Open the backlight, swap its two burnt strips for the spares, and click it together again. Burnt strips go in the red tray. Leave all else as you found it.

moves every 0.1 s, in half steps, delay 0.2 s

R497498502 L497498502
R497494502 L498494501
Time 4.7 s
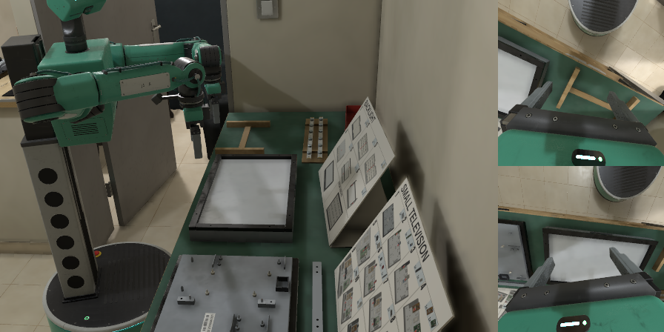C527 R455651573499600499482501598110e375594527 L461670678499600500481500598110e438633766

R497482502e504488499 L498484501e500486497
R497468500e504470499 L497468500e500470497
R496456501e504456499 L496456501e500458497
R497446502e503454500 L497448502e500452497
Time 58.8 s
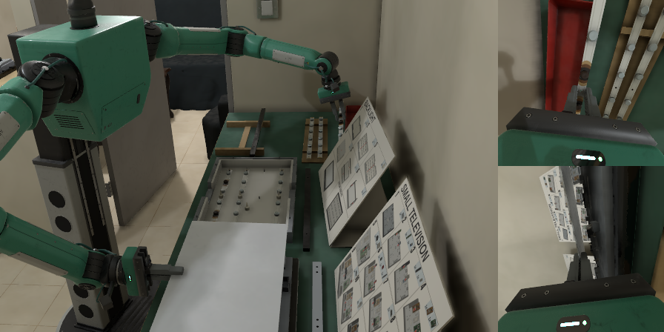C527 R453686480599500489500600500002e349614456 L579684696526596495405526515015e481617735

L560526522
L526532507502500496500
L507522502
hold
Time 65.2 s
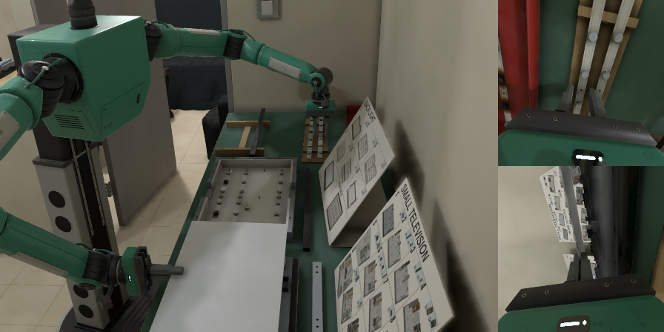C527 R453686480599500489500600500002e349614456 L557701697500600500401500512030e478620737

L498498501500500500470
L498498501
hold
hold
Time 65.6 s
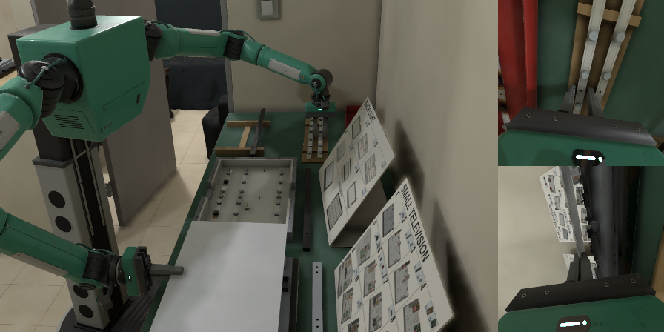C527 R453686480599500489500600500002e349614456 L557702697500600500401500513015e478620737

L498496501
L498488501
L498480501
L497476500
L497478500
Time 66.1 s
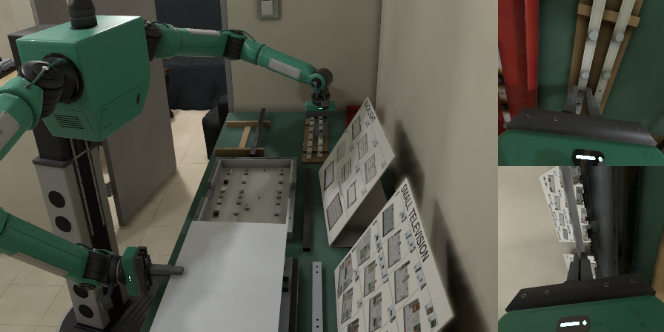C527 R453686480599500489500600500002e349614456 L557700697500600500401500513015e477620737

L498486501
L498494501
hold
hold
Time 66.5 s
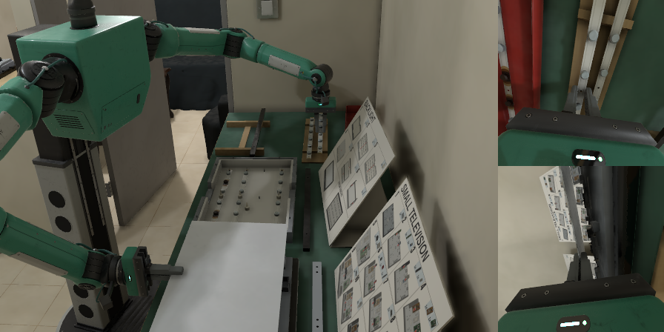C527 R453686480599500489500600500002e349614456 L557697697500600500401500513015e477619738

L496468498
L490440490
L475434461
L457448429
L444470406
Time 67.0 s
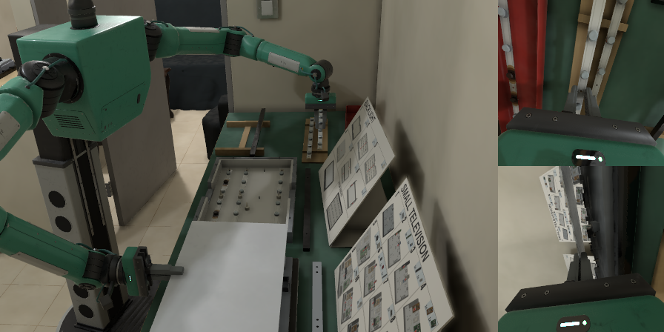C527 R453686480599500489500600500002e349614456 L557691696500600500401500513015e476616739

L439488393500498500500
L435498388e522506476
L434500389
L434498389498500501500
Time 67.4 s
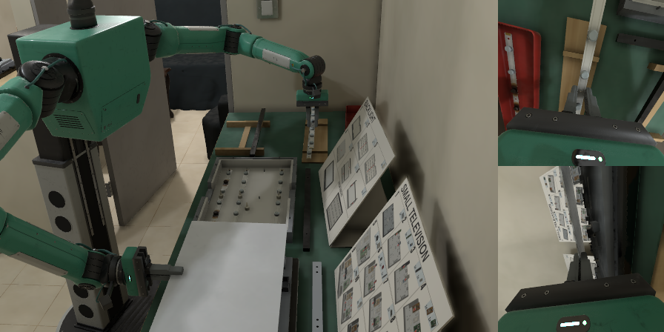C527 R453686480599500489500600500002e349614456 L547684678500600500401500512015e478616738

L434498389
L437498390
L434498389
L434498389
